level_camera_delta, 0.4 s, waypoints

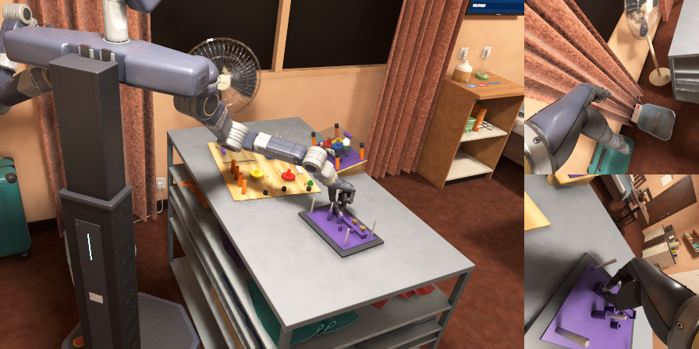R 361 876 1266, 16 96 -21, 86 -3 50, 0, tips 15 38 124, 16 57 125, 7 45 62, -10 43 56, -22 42 51. L -732 599 1650, 0 100 0, -28 0 -96, 96, tips 15 12 123, 21 -106 124, 4 -106 125, -13 -107 122, -28 -104 102. Base. Camera 924, 5 52 86, 99 -10 0

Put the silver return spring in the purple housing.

R499500501500500500502t500497500i499503501m500500501r500499500l501499500 L499500500 B500500500
